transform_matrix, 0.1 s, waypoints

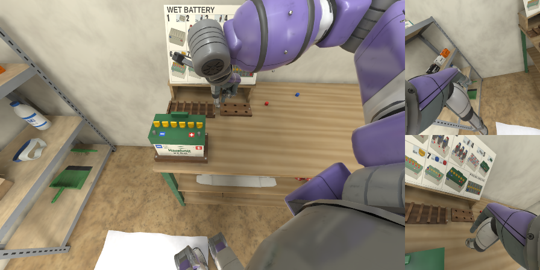R 422 -256 1058, 0 0 -100, 44 -90 0, 7, tips 15 31 124, 15 62 126, 6 44 74, -10 40 66. L 330 399 1093, 0 0 -100, -100 0 0, 96, tips 15 12 123, 21 -106 124, 4 -106 125, -13 -107 122. Base. Head -27 53. Camera 125 -33 1364, 53 -28 -80, -46 -89 0
right matrix: 0.897 0.442 0.001 0.422 0.442 -0.897 -0.004 -0.256 -0.001 0.004 -1.000 1.058; gripper: 0.007; thumb: 0.015 0.031 0.124; index: 0.015 0.062 0.126; middle: 0.006 0.044 0.074; ring: -0.010 0.040 0.066
left matrix: 0.001 -1.000 0.002 0.330 -1.000 -0.001 -0.002 0.399 0.002 -0.002 -1.000 1.093; gripper: 0.096; thumb: 0.015 0.012 0.123; index: 0.021 -0.106 0.124; middle: 0.004 -0.106 0.125; ring: -0.013 -0.107 0.122
base: 0.000 0.000 0.000
head: -0.479 0.931

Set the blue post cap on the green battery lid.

right matrix: 0.897 0.442 0.001 0.422 0.442 -0.897 -0.003 -0.257 -0.001 0.003 -1.000 1.057; thumb: 0.014 0.031 0.124; index: 0.016 0.062 0.125; ring: -0.010 0.040 0.065
left matrix: 0.001 -1.000 0.000 0.331 -1.000 -0.001 -0.001 0.398 0.001 0.000 -1.000 1.093
base: 0.009 -0.048 0.002
head: -0.467 0.917
